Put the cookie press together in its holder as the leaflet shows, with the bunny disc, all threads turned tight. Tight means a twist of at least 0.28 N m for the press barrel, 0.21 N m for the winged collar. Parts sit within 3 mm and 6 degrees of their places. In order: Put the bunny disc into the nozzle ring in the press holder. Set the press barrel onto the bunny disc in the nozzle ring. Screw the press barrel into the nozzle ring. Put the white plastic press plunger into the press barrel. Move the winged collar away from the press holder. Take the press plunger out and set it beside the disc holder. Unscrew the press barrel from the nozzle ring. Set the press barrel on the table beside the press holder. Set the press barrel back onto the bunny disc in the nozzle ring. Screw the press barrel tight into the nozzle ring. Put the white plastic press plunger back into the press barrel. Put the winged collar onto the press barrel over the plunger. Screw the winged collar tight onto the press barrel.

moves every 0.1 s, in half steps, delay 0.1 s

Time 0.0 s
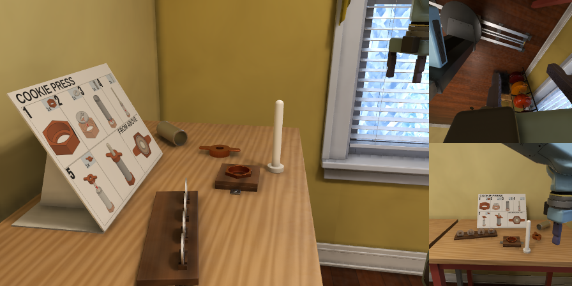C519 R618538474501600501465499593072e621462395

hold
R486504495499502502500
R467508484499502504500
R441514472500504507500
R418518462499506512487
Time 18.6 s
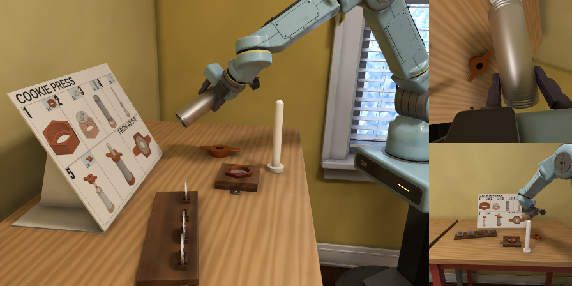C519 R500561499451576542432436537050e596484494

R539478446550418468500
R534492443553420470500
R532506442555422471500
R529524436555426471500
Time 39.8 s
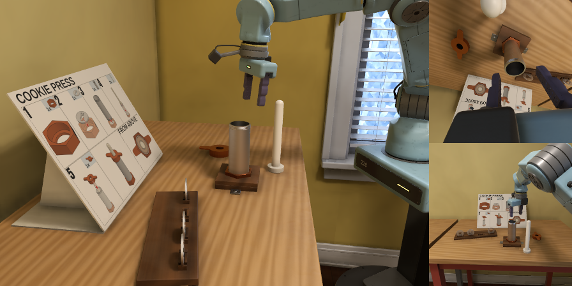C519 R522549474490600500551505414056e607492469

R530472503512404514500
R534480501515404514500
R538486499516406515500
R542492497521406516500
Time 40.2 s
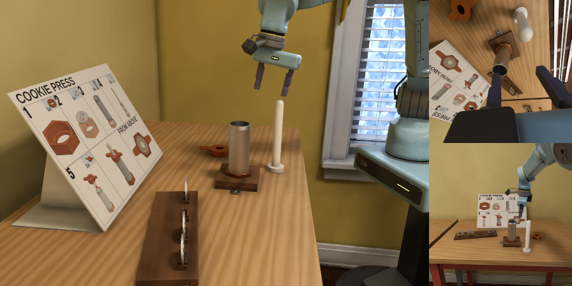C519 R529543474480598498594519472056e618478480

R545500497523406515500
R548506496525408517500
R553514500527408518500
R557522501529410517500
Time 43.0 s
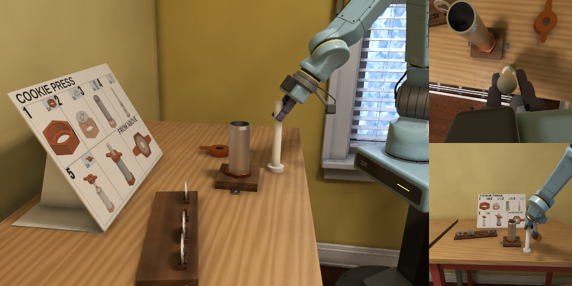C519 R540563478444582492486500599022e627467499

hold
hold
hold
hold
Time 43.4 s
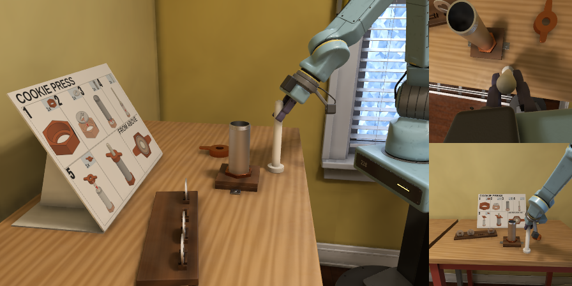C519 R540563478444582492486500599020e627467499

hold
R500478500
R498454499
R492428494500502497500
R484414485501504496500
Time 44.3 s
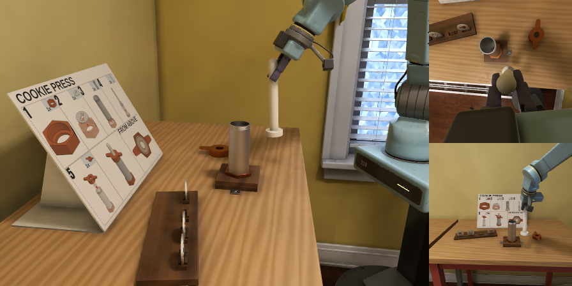C519 R534535473450586496493500600021e631464506

R466434472501510488500e472516464
R476458479502508491500
R487480487
hold
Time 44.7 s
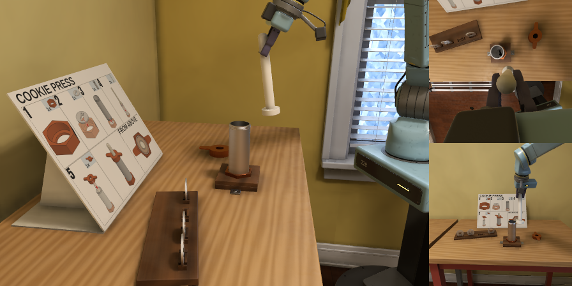C519 R528522468456590500500500600021e626467500

R500500500
hold
R498500499
R483500492
R467500487
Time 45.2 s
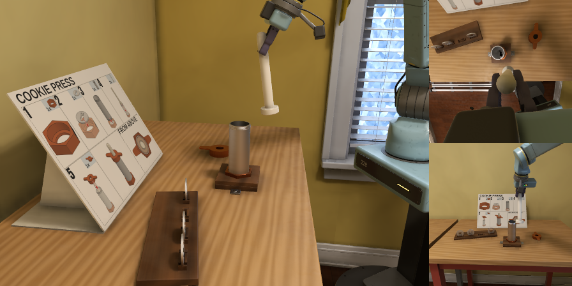C519 R527522467456590500499500600021e624468498

R452502481
R445502476
R445504476
R453506479
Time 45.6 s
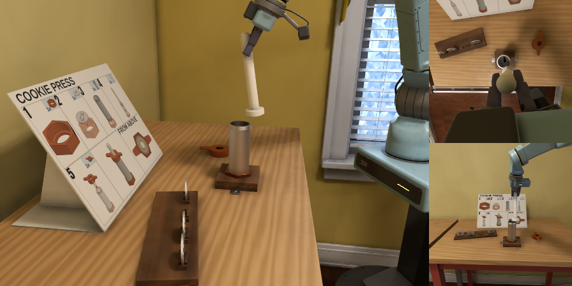C519 R517522463457590500499500600021e617472494

R470512487
R482518494
R493514500
R497510500
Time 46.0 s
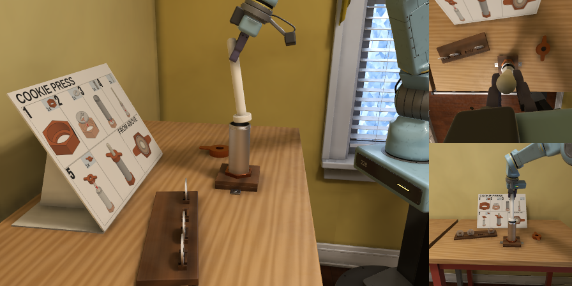C519 R511525461456590500500500600021e609477490

R493508500
R490506500502500501500
R500502500501500508500
R516498499501500516500
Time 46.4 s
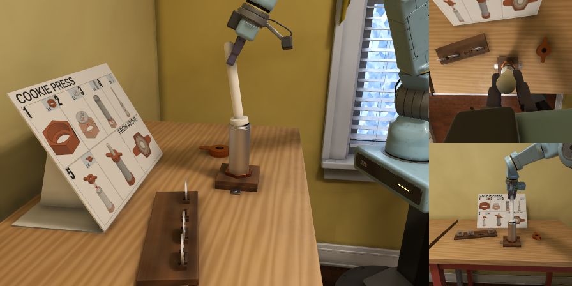C519 R509527461456590500500500600021e608478489

R524498501499500517500
R522502501499500514500
R519506502500500510500
R516506499501500508500
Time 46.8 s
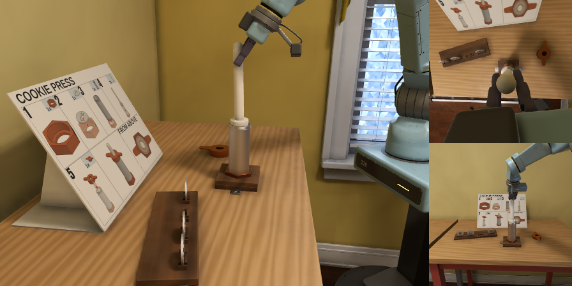C519 R514527461445584500499500600021e616473490

R508504499
hold
R502500501
hold
R502504501
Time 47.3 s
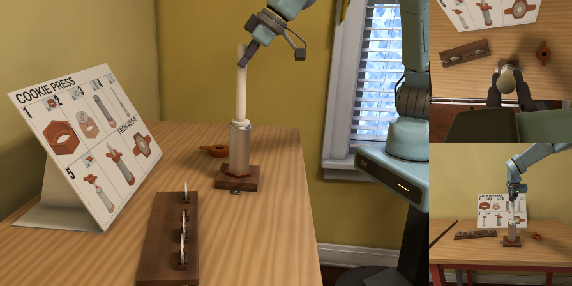C519 R515528461443582500499499600021e619472491

R500520500
R500538500
R500556500
R502568501
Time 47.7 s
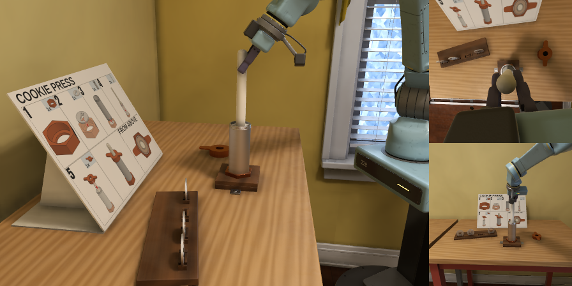C519 R515532461443582500499499600021e619473490

R502572501
R500568500
R502556501
R502544501
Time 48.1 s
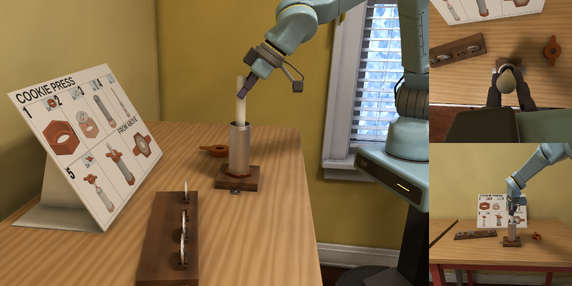C519 R515549460443582500499500600021e615476486

R502532501500500500500
R502526501
R500524500
R500520500
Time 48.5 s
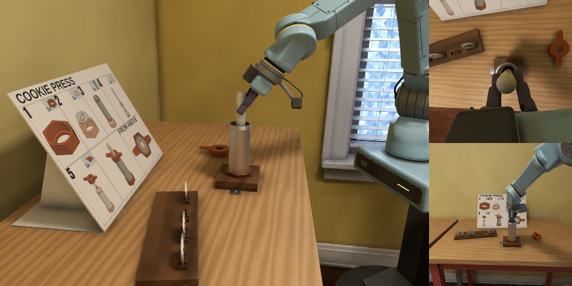C519 R515556461443582500499500600021e614478484

R500514500
hold
hold
hold
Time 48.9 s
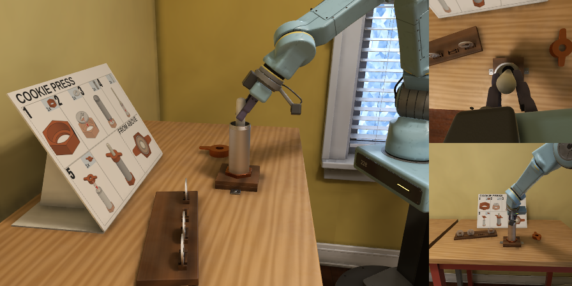C519 R515558461443582500499500600021e613478483

R502500501500500500521
hold
hold
hold
hold
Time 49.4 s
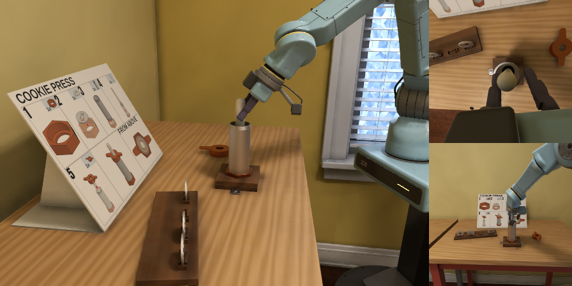C519 R515558461443582500499500600042e613478483

hold
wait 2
R506484492
R514464485
R527440488
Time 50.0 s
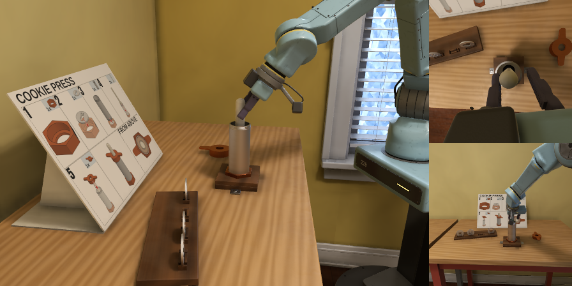C519 R517555459443582500499500600042e615477484

R536432502500502500530
R546458535500506497500
R547500566499510494500
R530538586499514494500
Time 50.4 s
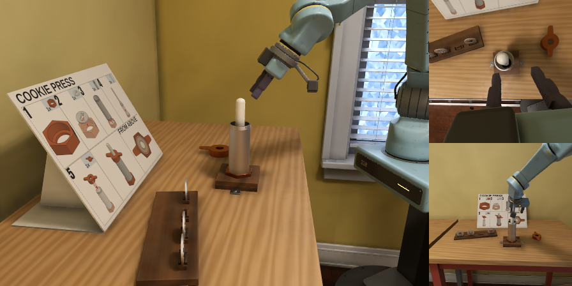C519 R526546466444583502503500600060e625470490

R508560584499516494500
R480572578499518494500
R461576568501518496500
R447576563501518496500
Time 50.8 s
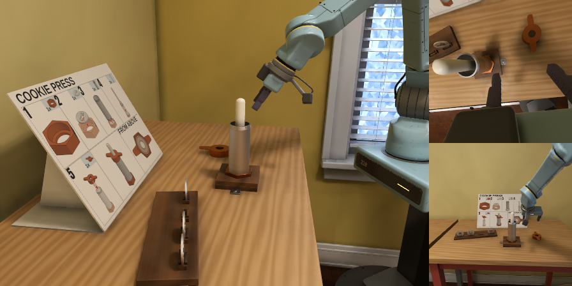C519 R525559481448585507515501599072e621471492

R443574557500516497500
R446568557500514497500
R453562552500512497500
R464548540500510497500
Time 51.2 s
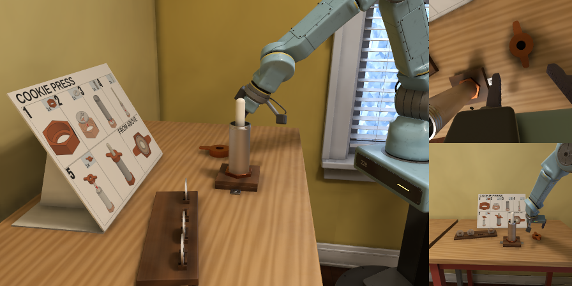C519 R512577495452586514527500596072e601482490

R477532530500508500500
R491514516
R498504506
R500500500
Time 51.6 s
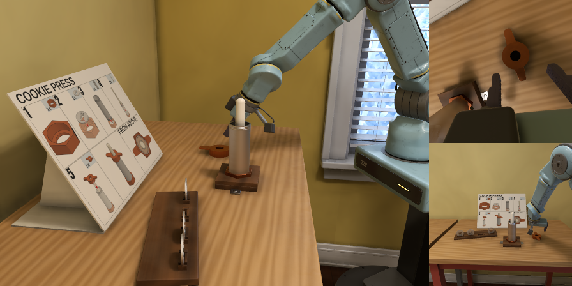C519 R509581500452586515531500595072e596485491

hold
R500502500
R493516502502500504500
R486534505502500507500
R482548504503500510500
R479550504504498511500
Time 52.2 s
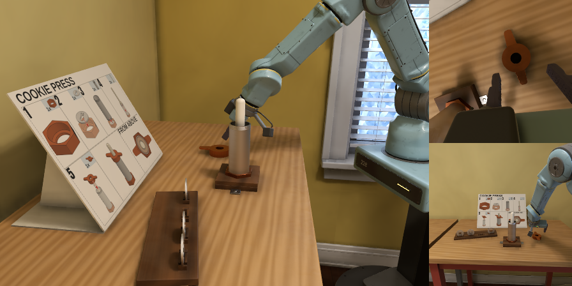C519 R507585500450585516531500595072e594487489

R479542504
R480534507500500503500
R482526507
R488522503500500500495
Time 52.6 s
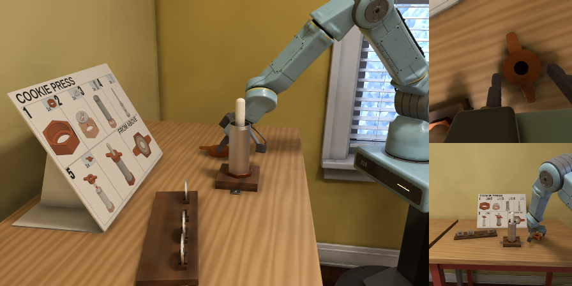C519 R502594501446582517530500595072e588495486

R494512505
R500504510
R501500508
hold
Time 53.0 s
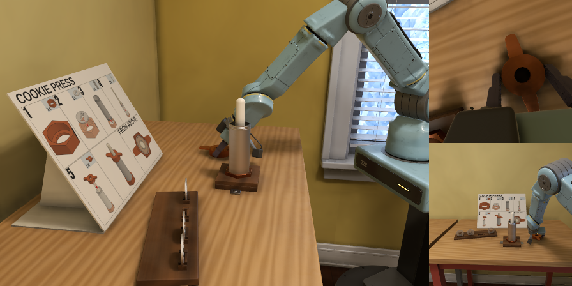C519 R501597503446582517530500595067e586497486

hold
R500500500500500500460
R500500500500500500460
R500500500500500500460
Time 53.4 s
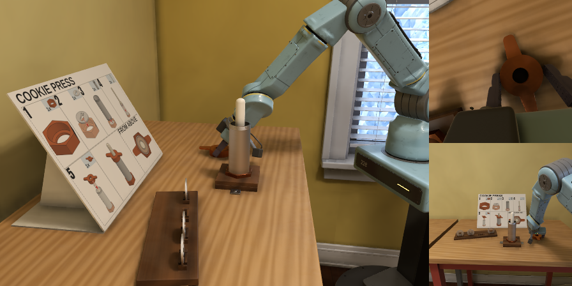C519 R501597503446582517530500595065e585497487

R500500500500500500490
R500500500500500500490
R500500500500500500490
hold
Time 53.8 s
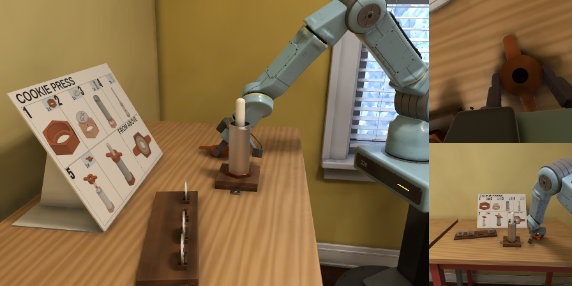C519 R501597503446582517530500595061e585497487

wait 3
R501476498
R504452495501496498500
R511432479503480492500
R519420459505462484500
